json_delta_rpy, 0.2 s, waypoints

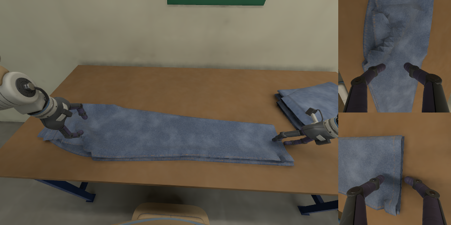R 407 -437 826, 21 34 -92, 1 -94 -35, 42, tips 0 -30 147, 0 29 147. L 377 334 921, 35 0 -94, 94 0 35, 39, tips 0 28 146, 0 -27 147. Base. Head 3 49. Camera 103 4 1320, 66 4 -75, 6 -100 0

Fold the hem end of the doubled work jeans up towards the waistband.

{"right": {"position": {"x": -0.5, "y": 7.0, "z": -2.0}, "rotation": {"roll": -0.1, "pitch": 0.4, "yaw": -0.5}, "thumb": {"thumb_x": 0.0, "thumb_y": 0.1, "thumb_z": 0.0}, "index": {"index_x": 0.0, "index_y": 0.0, "index_z": 0.5}}, "left": {"position": {"x": 0.3, "y": 0.4, "z": -0.3}, "thumb": {"thumb_x": 0.0, "thumb_y": -0.7, "thumb_z": 0.0}, "index": {"index_x": 0.0, "index_y": -0.1, "index_z": -0.1}}, "base": {"forward": 0.6, "left": 0.0, "turn_left": 0.0}, "head": {"pan": 0.0, "tilt": -0.4}}
